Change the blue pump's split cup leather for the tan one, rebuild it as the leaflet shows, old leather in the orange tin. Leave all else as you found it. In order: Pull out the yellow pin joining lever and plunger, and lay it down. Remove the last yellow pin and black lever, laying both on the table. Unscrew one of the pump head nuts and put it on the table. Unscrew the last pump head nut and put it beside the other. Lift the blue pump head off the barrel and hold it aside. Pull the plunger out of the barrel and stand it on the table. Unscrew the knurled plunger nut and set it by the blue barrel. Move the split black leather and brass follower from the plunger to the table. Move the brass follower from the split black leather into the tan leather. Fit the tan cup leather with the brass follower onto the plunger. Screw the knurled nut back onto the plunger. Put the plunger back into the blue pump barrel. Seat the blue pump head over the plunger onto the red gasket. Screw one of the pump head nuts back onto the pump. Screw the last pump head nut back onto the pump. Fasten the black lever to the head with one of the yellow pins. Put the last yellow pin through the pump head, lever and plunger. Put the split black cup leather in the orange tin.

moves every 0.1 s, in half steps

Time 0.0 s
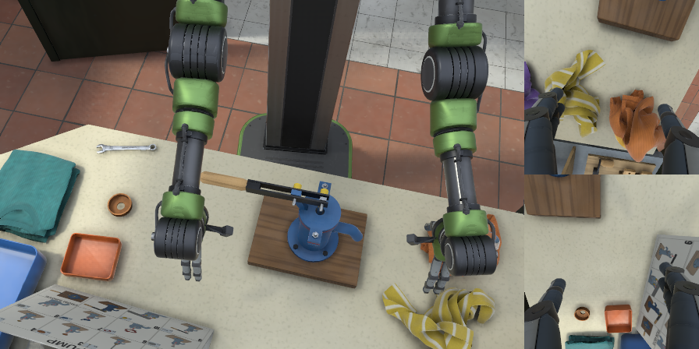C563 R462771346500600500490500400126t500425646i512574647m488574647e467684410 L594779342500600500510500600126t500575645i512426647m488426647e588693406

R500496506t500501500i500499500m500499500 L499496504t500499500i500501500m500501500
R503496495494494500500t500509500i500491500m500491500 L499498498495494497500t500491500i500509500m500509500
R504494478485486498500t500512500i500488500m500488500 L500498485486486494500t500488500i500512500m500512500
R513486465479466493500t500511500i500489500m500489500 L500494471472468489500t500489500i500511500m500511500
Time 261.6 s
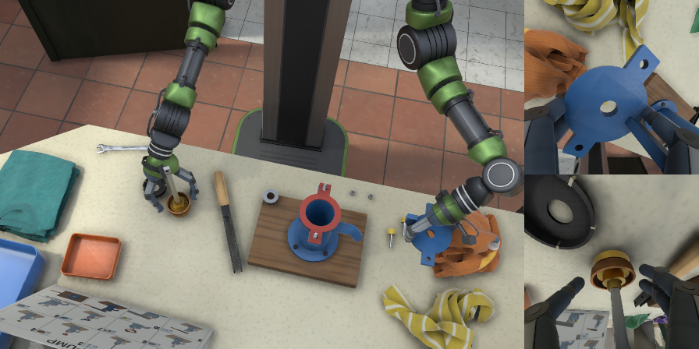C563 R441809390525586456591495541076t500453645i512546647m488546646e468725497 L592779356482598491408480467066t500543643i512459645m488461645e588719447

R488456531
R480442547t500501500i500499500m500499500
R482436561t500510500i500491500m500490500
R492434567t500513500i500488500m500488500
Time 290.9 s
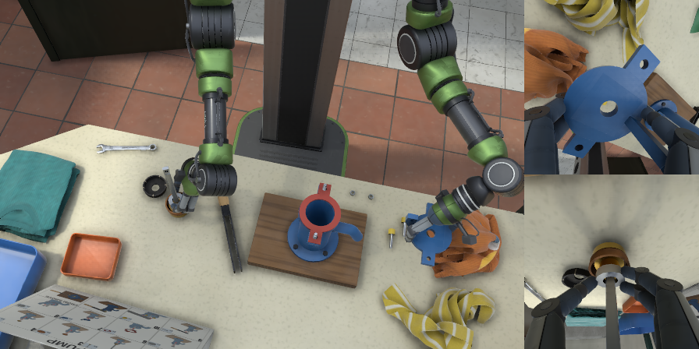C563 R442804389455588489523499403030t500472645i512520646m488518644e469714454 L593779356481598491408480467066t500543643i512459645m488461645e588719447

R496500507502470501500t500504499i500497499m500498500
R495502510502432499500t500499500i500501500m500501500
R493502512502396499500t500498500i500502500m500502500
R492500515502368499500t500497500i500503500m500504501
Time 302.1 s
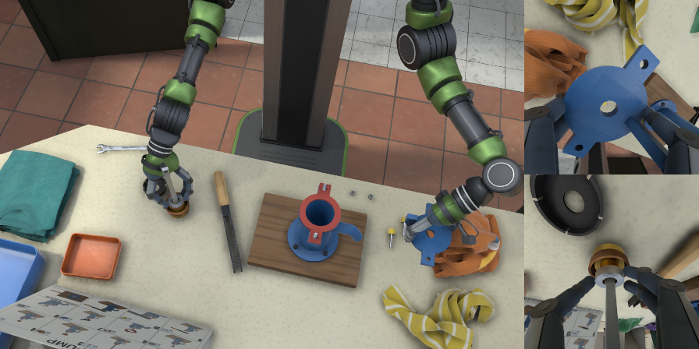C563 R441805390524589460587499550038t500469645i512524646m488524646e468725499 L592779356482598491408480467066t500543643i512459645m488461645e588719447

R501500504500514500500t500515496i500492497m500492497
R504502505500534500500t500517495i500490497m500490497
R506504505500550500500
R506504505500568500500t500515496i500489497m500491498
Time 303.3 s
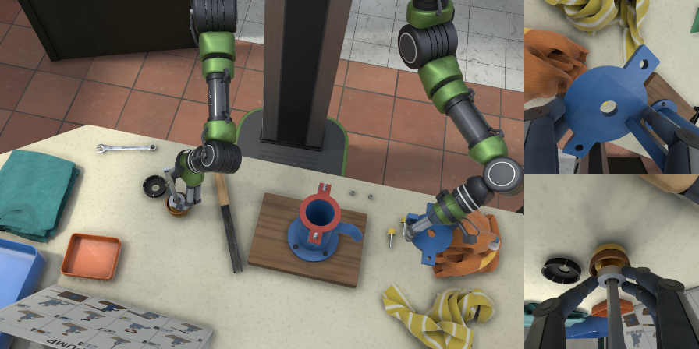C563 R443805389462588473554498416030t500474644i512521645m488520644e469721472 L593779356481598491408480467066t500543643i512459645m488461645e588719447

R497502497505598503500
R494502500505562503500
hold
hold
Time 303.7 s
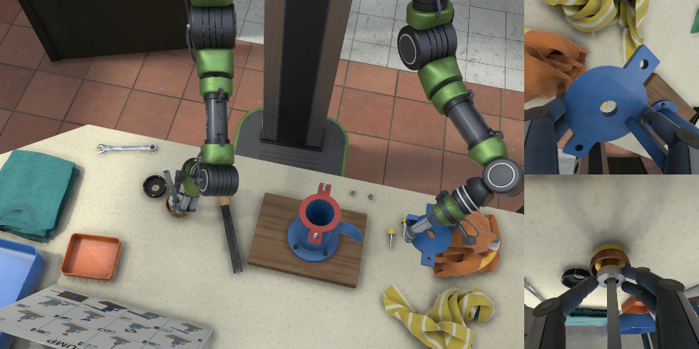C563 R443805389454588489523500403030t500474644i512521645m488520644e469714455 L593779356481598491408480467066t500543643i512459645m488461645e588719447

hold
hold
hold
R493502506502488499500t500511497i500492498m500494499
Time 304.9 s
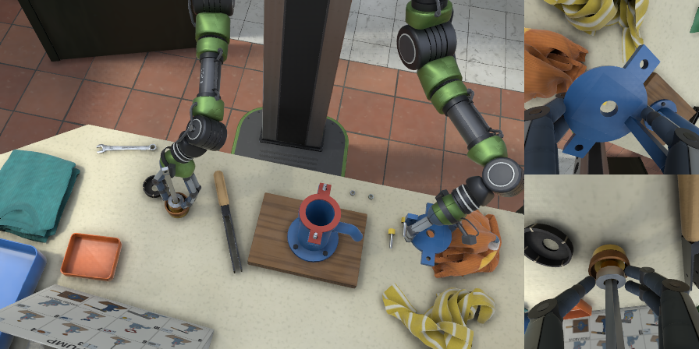C563 R441805390493589456598498481040t500469644i512527646m488526645e468725490 L592779356481598491408480467066t500543643i512459645m488461645e588719447

R492494507497382503500
R493496504497400503500i500502500m500502500
R492496502494416502500t500498501i500498501m500499502
R492496502494434502500i500497501m500498502
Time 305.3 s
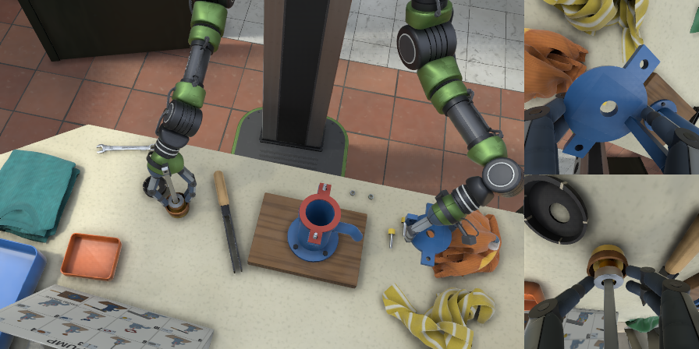C563 R442805390517589458594498535042t500468645i512527646m488527646e468725498 L592779356481598491408480467066t500543643i512459645m488461645e588719447

R492496502494452502500
R492496502497470503500i500499500m500499500
R494496502t500506499i500497499m500497499
R499498502498500501500t500512498i500493498m500493498
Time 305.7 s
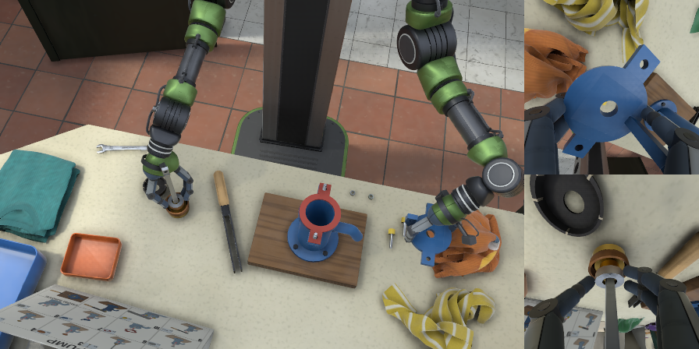C563 R441805390523589460587500550037t500469645i512524646m488524646e468725499 L592779356482598491408480467066t500543643i512459645m488461645e588719447

R501500502500514500500t500505500i500498500m500498500
R503502503500534500500t500503500i500499500m500498500
R506502505502550499500t500508498i500494499m500495499
R506502505500568500500t500515495i500489497m500490497
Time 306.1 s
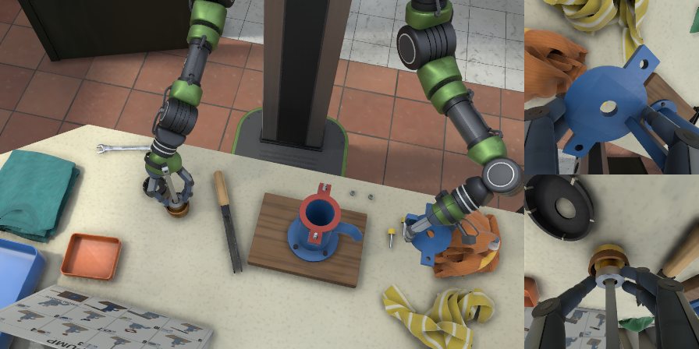C563 R441805390516589457594499534032t500472645i512520646m488521646e468725499 L592779356482598491408480467066t500543643i512459645m488461645e588719447

R505502503500584500500i500491497
R504500501499602502500t500516495i500490497m500489497
R504500499499620502500
R506500498501636504500m500488497
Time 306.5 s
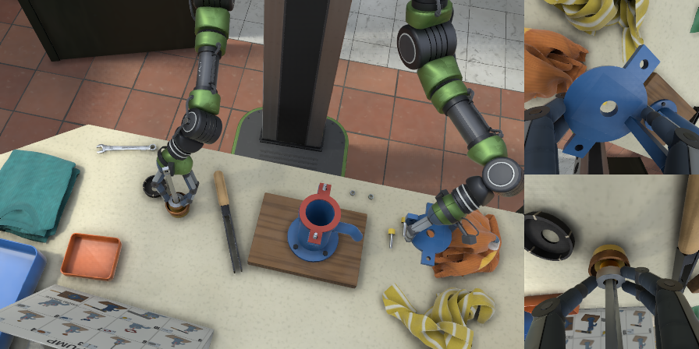C563 R442805390492589454598498480031t500473644i512520646m488521646e468725494 L593779356482598491408480467066t500543643i512459645m488461645e588719447

R505500496501648504500
R503500495503652503500
R503500495503648503500
R499500496505626503500
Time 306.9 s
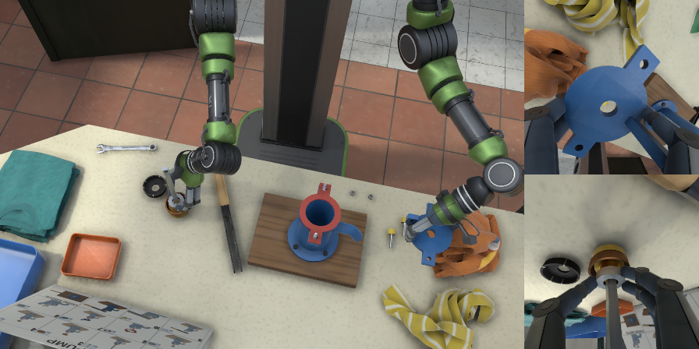C563 R442805389461588473555499416031t500473644i512520646m488521646e469721471 L593779356481598491408480467066t500543643i512459645m488461645e588719447

R498498499504596501500t500511497i500492498m500491498
R497498503504550501500t500504499i500497499m500497499
R496496507502504499500t500499500i500501500m500501500
R495498510502448499500t500498500i500502500m500502500
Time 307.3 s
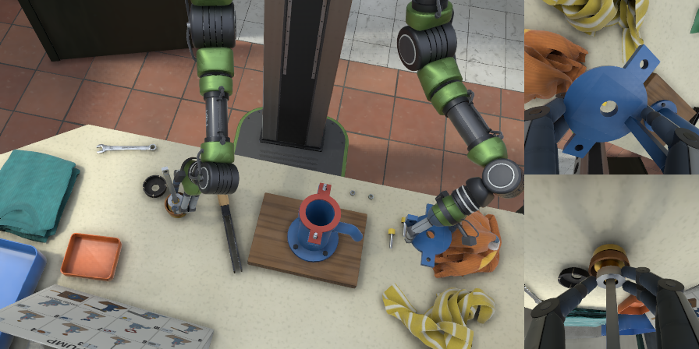C563 R442805389455588485531500405033t500472645i512522646m488522646e469716457 L592779356482598491408480467066t500543643i512459645m488461645e588719447

R493498512501402498500t500497500i500503500m500503500
R492498515502368499500t500496500i500504500m500504500
R491496513500352500500
R491494513499348502500t500499500
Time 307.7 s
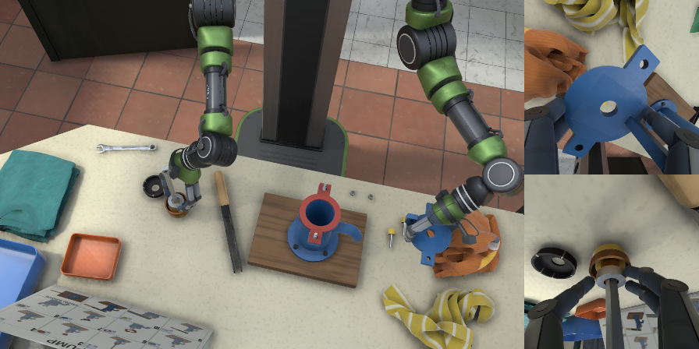C563 R442805389476589462583499445041t500468645i512526646m488526646e468723478 L592779356481598491408480467066t500543643i512459645m488461645e588719448

R491494511499352502500t500502500i500501500m500501500
R492494509499366502500i500504500m500503500
R492496507497380503500m500503500
R493496504496400501500t500500501m500503500
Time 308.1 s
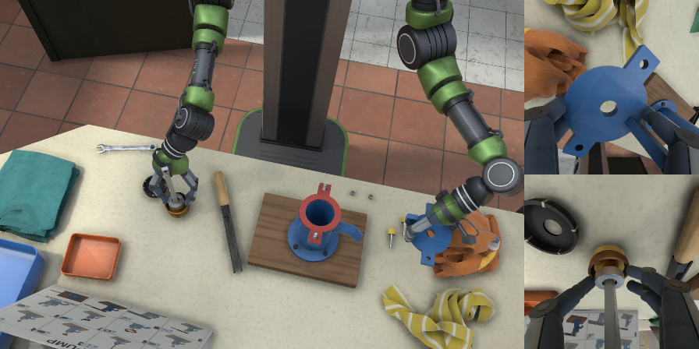C563 R442806390507589456599498513043t500469645i512529646m488529646e468725496 L592779356481598491408480467066t500543643i512459645m488461645e588719447

R492496502494416502500t500498501i500497501m500497501
R492494500494436502500
R492494500494452502500
R494496500496468501500i500495500m500495500
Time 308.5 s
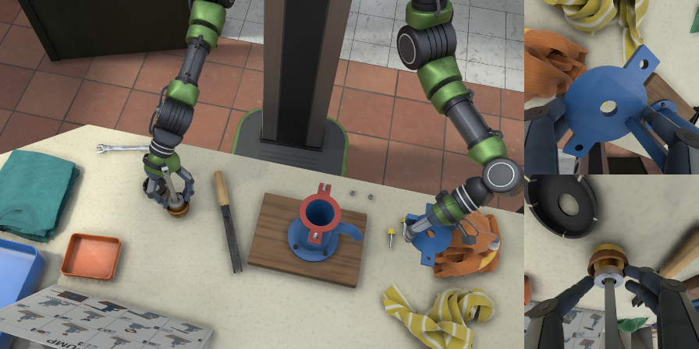C563 R441805390522589459589499546042t500467646i512526647m488526647e468725499 L592779356481598491408480467066t500543643i512459645m488461645e588719447

Rt500503499i500498499m500498499
R499498502498500501500t500509498i500495498m500495498
R499500504500516500500t500510498i500495498m500495498
R502502506500534500500t500509498m500495499
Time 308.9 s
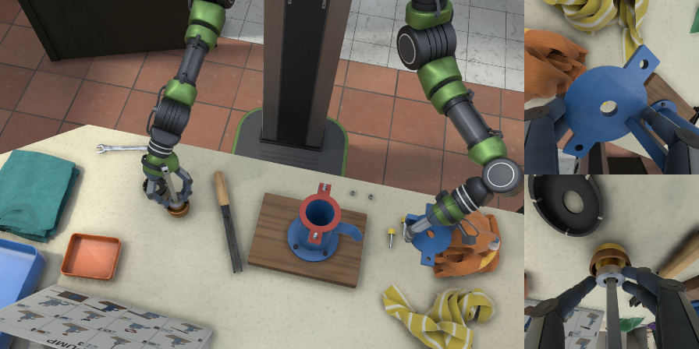C563 R441805390522588459589499546034t500471645i512522645m488521645e468725499 L592779356482598491408480467066t500543643i512459645m488461645e588719447

R504502505500550500500t500509498i500495499m500495499
R506502505501568502500t500509498i500494499
R507500502501584502500t500510498i500494499m500494499
R506500500501604502500t500511498m500494499
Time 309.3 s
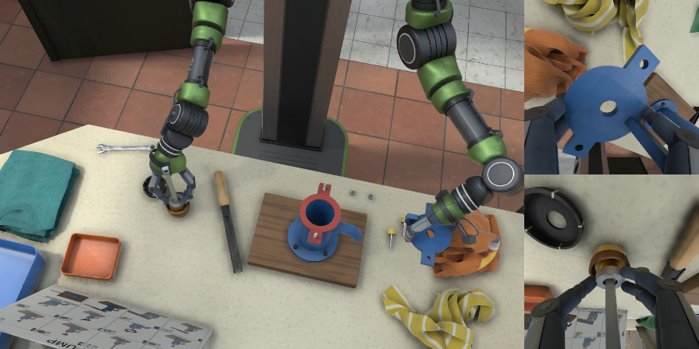C563 R441805390507589455599499512031t500472645i512520645m488520645e468725498 L592779356482598491408480467066t500543643i512459645m488461645e588719447

R506500498499620502500t500512497i500494499m500493499
R506500498499636502500t500513497i500493499
R505502496501648504500t500514496i500492498m500491498
R505502494501654504500
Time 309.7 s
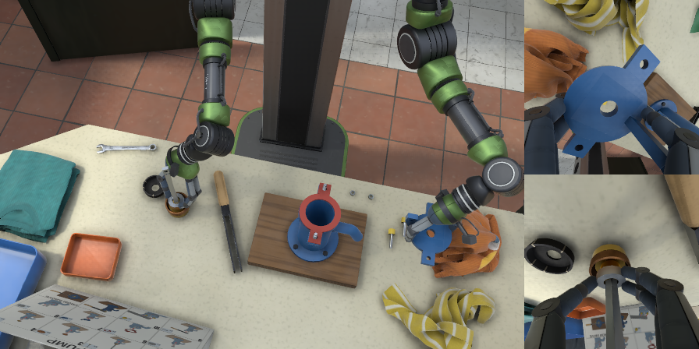C563 R442805390475588461583498444031t500473644i512521645m488521646e468724485 L593779356481598491408480467066t500543643i512459645m488461645e588719447

R504502493503650503500t500515496i500490497m500489497
R501500496505626503500
R498500499504596501500
R496500501504560501500
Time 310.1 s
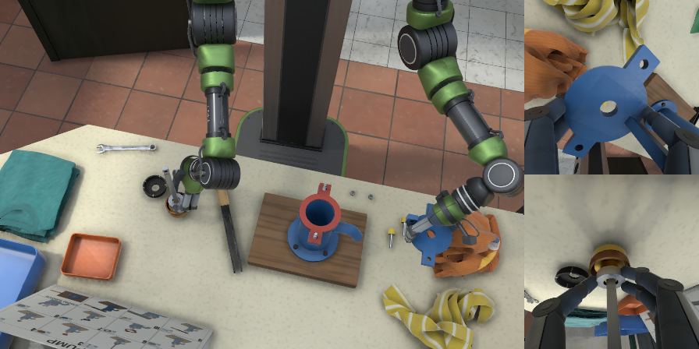C563 R442805389455588485532499405030t500473645i512520645m488520645e469717460 L593779356481598491408480467066t500543643i512459645m488461645e588719447

hold
hold
R495500506502506499500
hold
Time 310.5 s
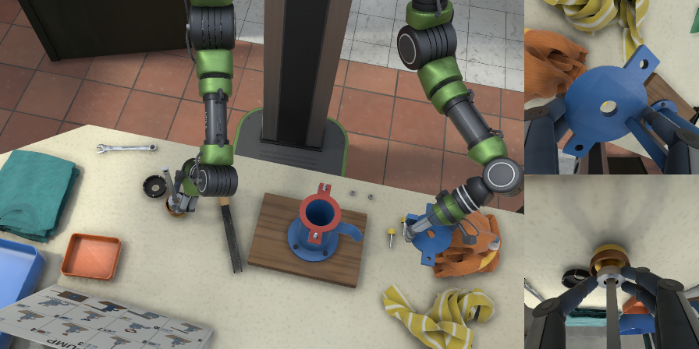C563 R442805389454588489523500403030t500473645i512521645m488520645e469714454 L593779356481598491408480467066t500543643i512459645m488461645e588719448

hold
R495498506502488499500t500511497i500492498m500492498
R493496506502470499500t500504499i500497499m500497499
R492498509500434500500t500499500i500501500m500501500
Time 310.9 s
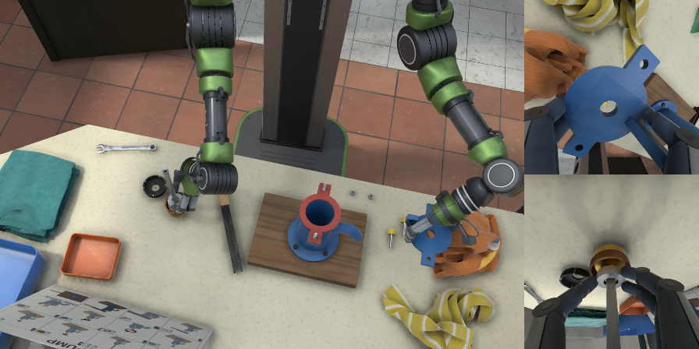C563 R442805389456588486531500405032t500472645i512521645m488521645e469715456 L593779356481598491408480467066t500543643i512459645m488461645e588719447

R493498510500398500500t500498500i500502500m500502500
R493498512500368500500t500497500i500503500m500504500
R491496513500352500500t500497500i500504500m500504500
R491494511501348502500m500503500
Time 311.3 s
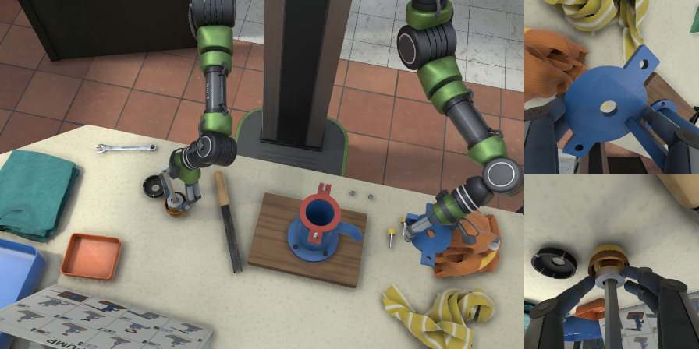C563 R441805389476589462583499445039t500468645i512524645m488525645e468723478 L593779356481598491408480467066t500543643i512459645m488461645e588719447

R491494511499354502500m500502500
R492494509497366503500t500501500i500504500m500504500
R492496507497382503500t500501500i500504501m500504501
R492494502494400502500
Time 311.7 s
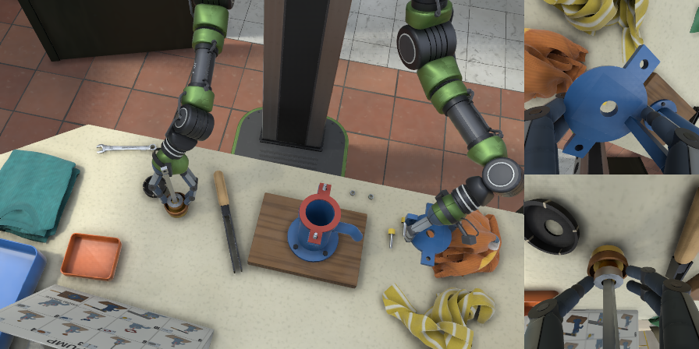C563 R441806390507590456599498513044t500468645i512528646m488528646e468725497 L592779356481598491408480467066t500543643i512459645m488461645e588719447

R492494500494416502500t500499501i500497501m500497501
R492494500494436502500
R494496500496452501500i500495500m500496500
R494496502496470501500t500501500i500499500m500499500
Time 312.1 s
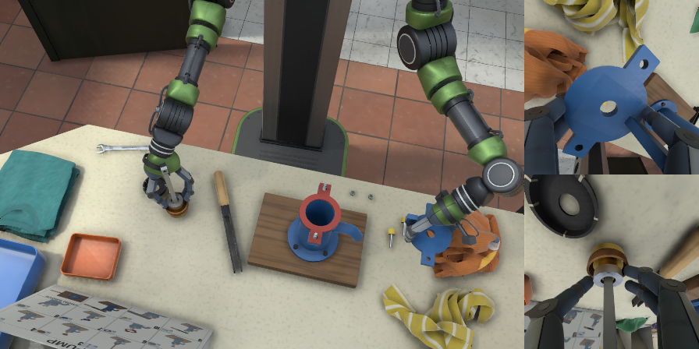C563 R441805390522589460589499546042t500466646i512525647m488525646e468725499 L592779356481598491408480467066t500543643i512459645m488461645e588719447

Rt500506498i500497499m500497499
R497498503498500501500t500512497i500493498m500493498
R501500504500514500500t500517496i500489497m500489497
R504502505500534500500t500516496i500490497m500490497
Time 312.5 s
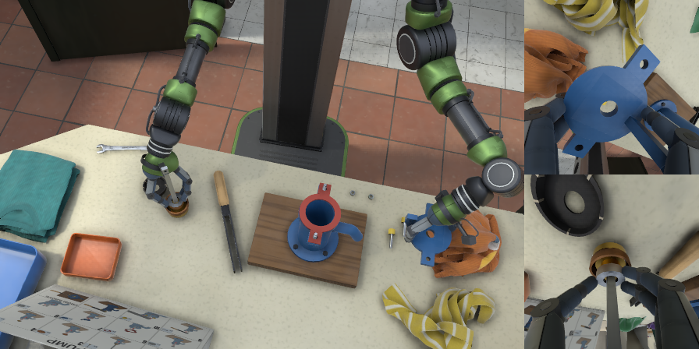C563 R440805390522588459589499546030t500473644i512522646m488518644e468725499 L592779356482598491408480467066t500543643i512459645m488461645e588719447

R506504505502550499500t500515496i500488497m500492498
R506504505500568500500i500487497
R506504505501584502500
R507504502501604502500
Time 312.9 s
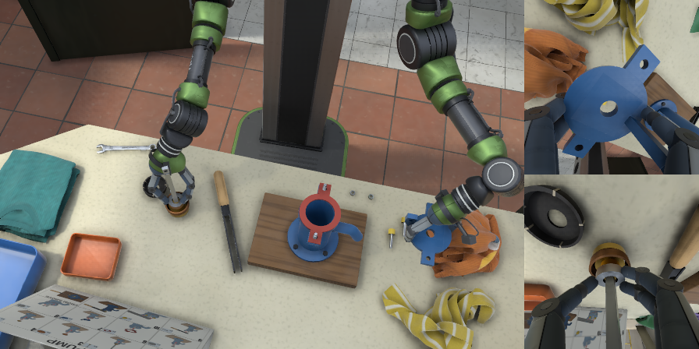C563 R441805390507589454599499513030t500473644i512521646m488518645e468725498 L592779356482598491408480467066t500543643i512459645m488461645e588719447

R506504500501620502500t500515496
R506504500501638502500
R506504498501648504500
R505504496503654503500
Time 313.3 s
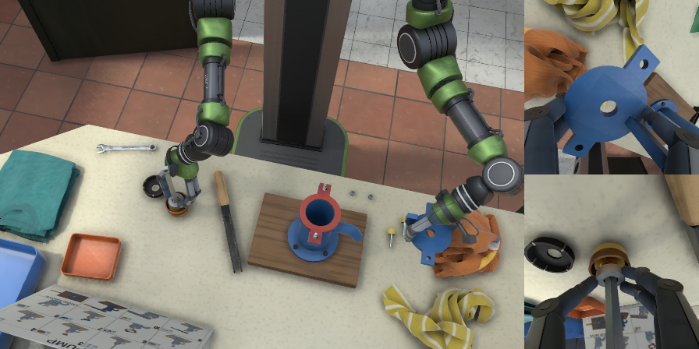C563 R442805390475589461583498444030t500473644i512521646m488518644e468724485 L593779356481598491408480467066t500543643i512459645m488461645e588719447

R505504494503650503500
R503504497505626503500
R499502498505596503500t500511497i500491497m500495499
R499500502504548501500t500504499i500497499m500498500
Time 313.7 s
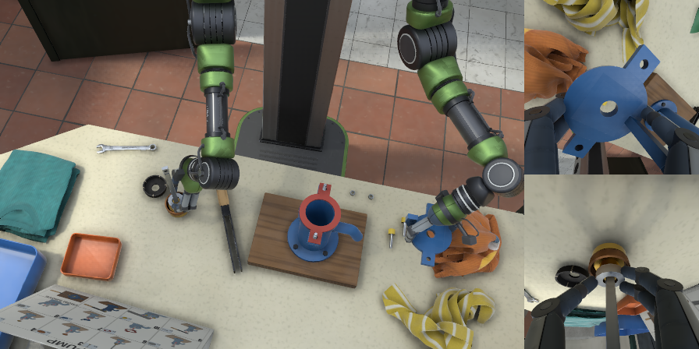C563 R442805389456588485532500405030t500472644i512521646m488518644e469717460 L593779356482598491408480467066t500543643i512459645m488461645e588719447

R498500507502502501500t500499500i500501500m500501500
R496500509500448500500t500499500i500503500m500503500
R493500512500402500500t500498500i500504500m500505500
R492500515500370500500t500497500i500504500m500506501
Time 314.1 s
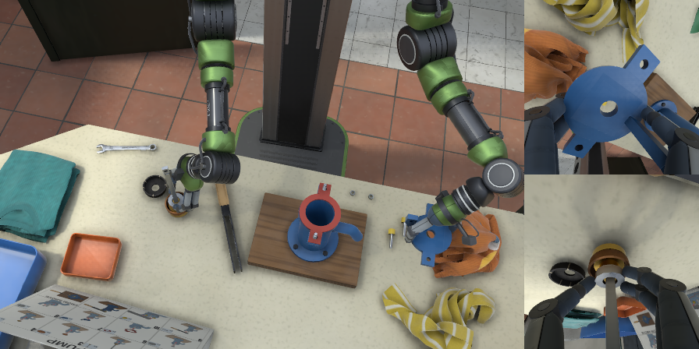C563 R442805389462589474556500417036t500469645i512524646m488520644e469719465 L593779356481598491408480467066t500543643i512459645m488461645e588719447

R489496514500352500500m500505501
R489494512499350502500m500504501
R491494511497354503500t500502500i500502501
R492494509497366503500i500504501m500504501
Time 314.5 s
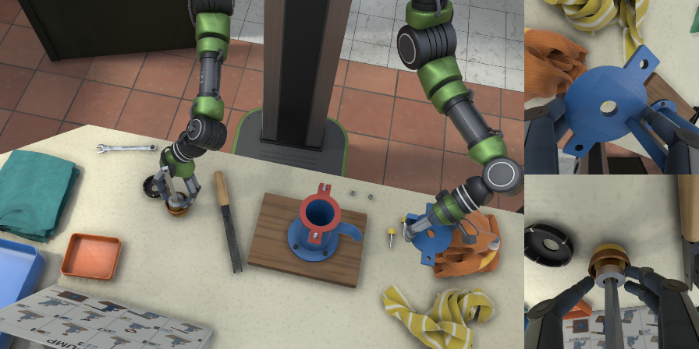C563 R441806390493589456598498481040t500468645i512526646m488525645e468725490 L592779356481598491408480467066t500543643i512459645m488461645e588719447

R492494507497382503500t500501501i500505501m500504501
R491494505495400504500i500505500
R490496503495416504500t500503501i500497500m500498501
R490496503495436504500t500505500
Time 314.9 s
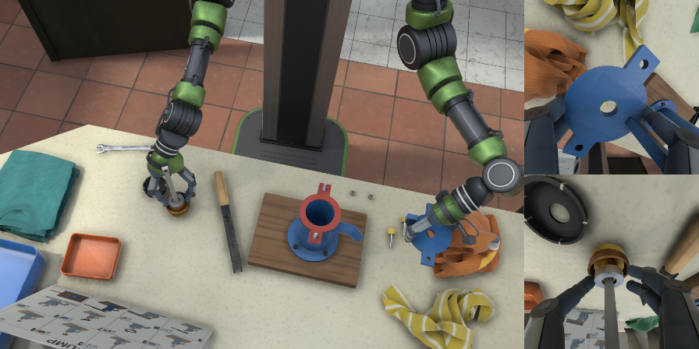C563 R441805390517589458594498534041t500469646i512528646m488527646e468725499 L592779356481598491408480467066t500543643i512459645m488461645e588719447

R492496500497452503500t500501500m500496501
R494496500496468501500t500499500i500495500m500496500
Rt500503499i500499500m500499500
R499498502498496501500t500510498i500496499m500496499
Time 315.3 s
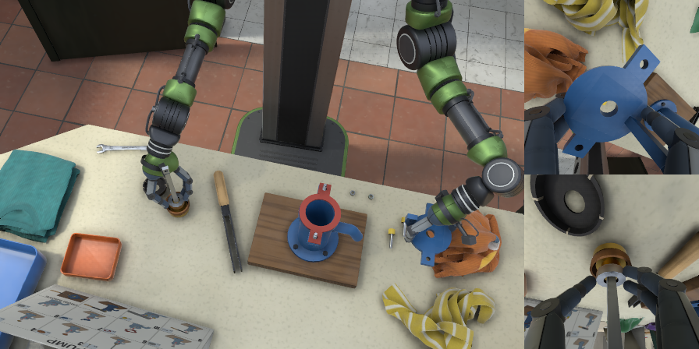C563 R441805390524589460586499550036t500471645i512524646m488523647e468725498 L592779356482598491408480467066t500543643i512459645m488461645e588719447

R499500502498506501500t500516496i500492498m500491498
R501500504500514500500t500515496i500491497m500491497
R502502506500520500500t500515495i500489496m500492497
R502502506500524500500i500488496
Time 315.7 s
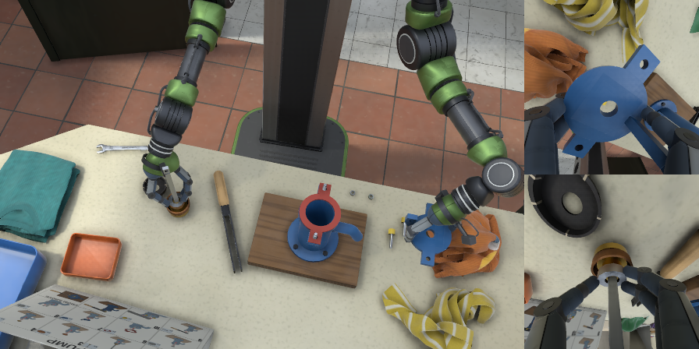C563 R441805390521588458590500544030t500474645i512523646m488520645e468725499 L592779356482598491408480467066t500543643i512459645m488461645e588719447

R502502506500528500500t500516495i500487496m500492498
R503502503500532500500
R503502503500536500500
R503502503501538502500
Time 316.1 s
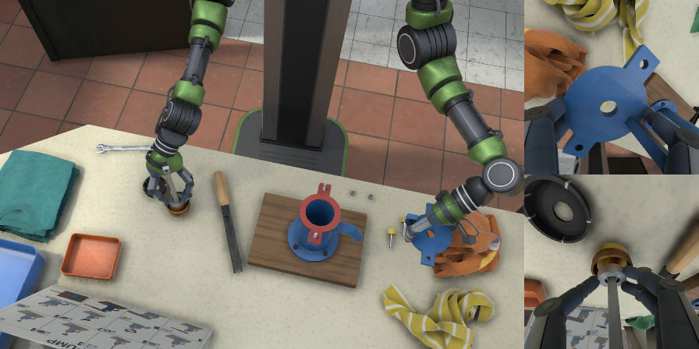C563 R441805390514588455596499528030t500475645i512523646m488520645e468725499 L592779356482598491408480467066t500543643i512459645m488461645e588719447

R503502503501542502500
R503502503501546502500
R503502503500548500500
R502502501500544500500
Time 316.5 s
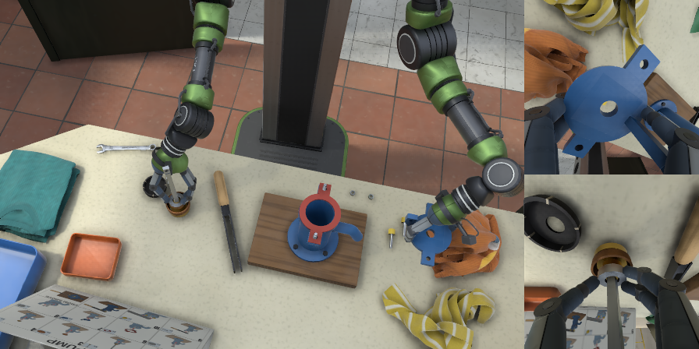C563 R441805390503588453600500505030t500475645i512523646m488520645e468725498 L592779356482598491408480467066t500543643i512459645m488461645e588719447

R501502502500536500500
R501502502501524502500
hold
hold
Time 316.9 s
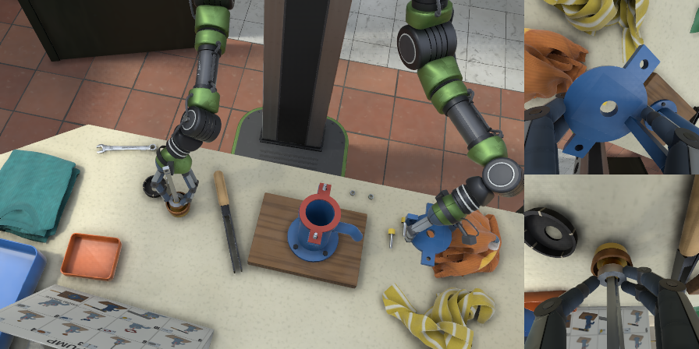C563 R441805390496588453600500492030t500475645i512523646m488520645e468725496 L593779356481598491408480467066t500543643i512459645m488461645e588719447

hold
R498502501502502499500
hold
hold
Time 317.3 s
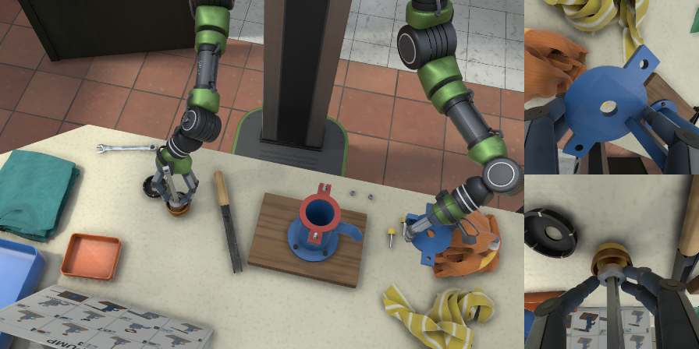C563 R441805390496589454600500492030t500475645i512523646m488520645e468725495 L593779356481598491408480467066t500543643i512459645m488461645e588719447

R499500502500496500500t500511497i500490498m500494499
R499500502500488500500t500504499i500497499m500498499
R497498503500474500500t500499500i500501500m500501500
R497500503500462500500t500498500i500502500m500502500
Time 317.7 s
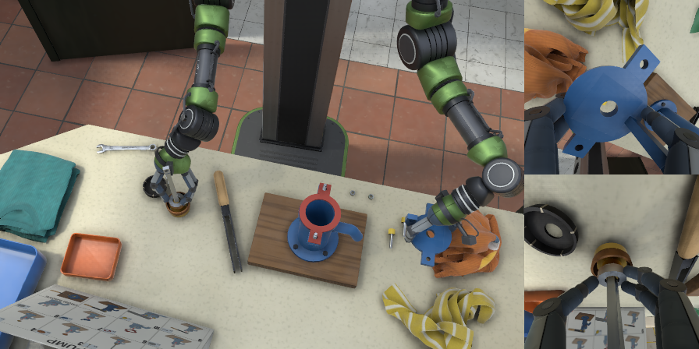C563 R441805390500589454600500500032t500473645i512525646m488520645e468725496 L592779356482598491408480467066t500543643i512459645m488461645e588719447

R497500503500456500500t500497500i500503500m500504500
R497500503498454501500t500496500i500504500m500505501
R496498501498456501500t500495500i500504500m500510501
R494498502498460501500t500495500i500504500
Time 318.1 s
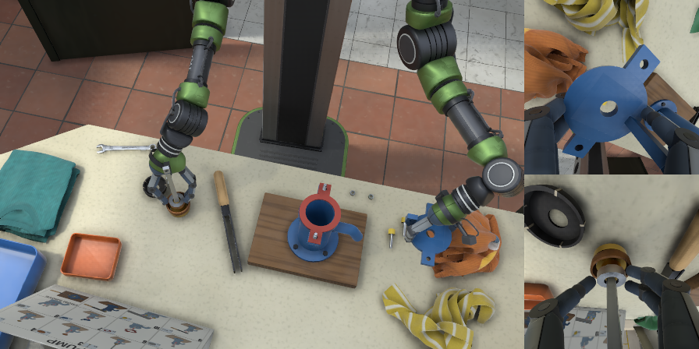C563 R441805390511589455597500524043t500468645i512529646m488527646e468725499 L592779356481598491408480467066t500543643i512459645m488461645e588719447

R494496502498464501500t500499501 Li500521497m500514500
R494498502500466500500m500502501
R496498501500470500500
R496498501498472501500t500504500i500496500m500497500
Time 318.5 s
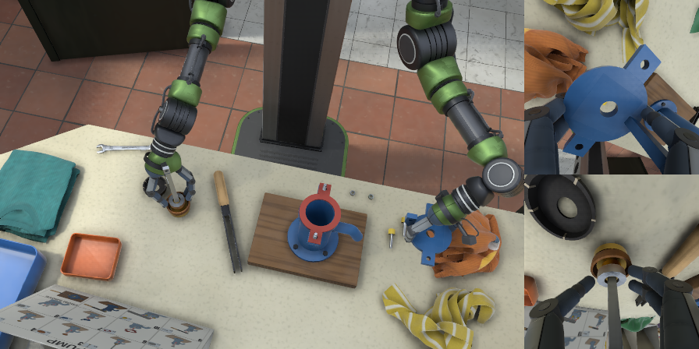C563 R441805390519589458591499541046t500468646i512531646m488531647e468725499 L592779356481598491408480467066t500543643i512459645m488460646e588719447

R496498501498476501500t500505500m500495500
R499498502498480501500t500505500i500496500m500495500
R499498502500486500500t500505500i500496500m500495500
Rt500505500i500496500m500495500
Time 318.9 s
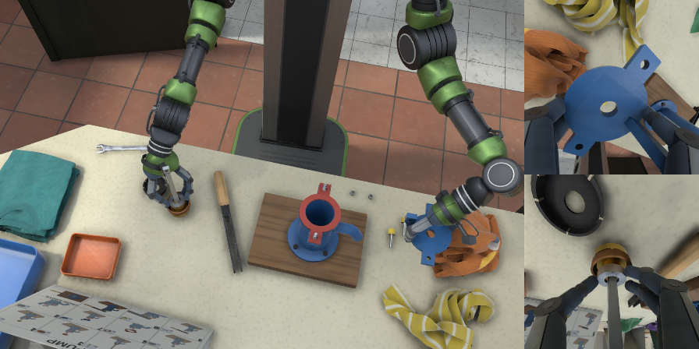C563 R441805390523589460586500550035t500473646i512526646m488525647e468725499 L592779356482598491408480467066t500543643i512459645m488460646e588719447

R499500502500502500500t500501500i500499500m500499500
R501500502499510498500t500506498i500497499m500497499
R501502504500518500500t500512496i500492498m500493498
R501502504500526500500t500516494i500489497m500489497
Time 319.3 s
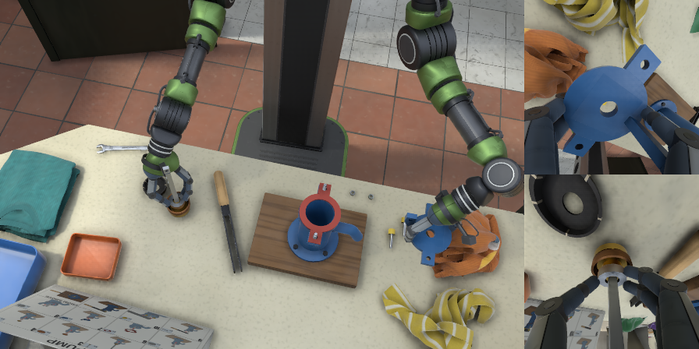C563 R441805390522589459589500546031t500475645i512525646m488523646e468725499 L592779356482598491408480467066t500543643i512459645m488460646e588719447

R503502503500532500500i500489497
R503502503500536500500t500516495i500488497m500490497
R503502503500542500500
R503502503500546500500m500491498
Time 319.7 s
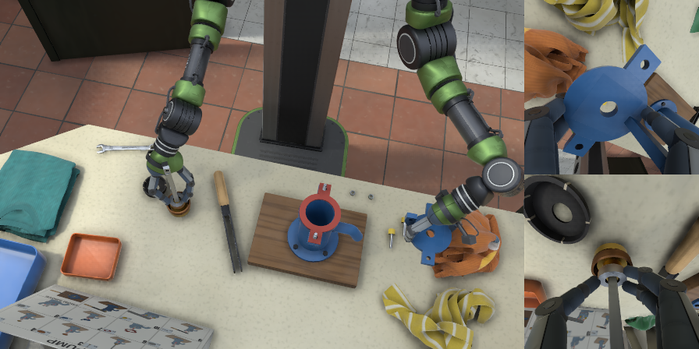C563 R441805390514589456596499528030t500476645i512524646m488521645e468725499 L592779356482598491408480467066t500543643i512459645m488460646e588719447

R502502501501552502500 Li500520498m500516499
R502502501501558502500
R502502501501564502500
R502502499499568502500
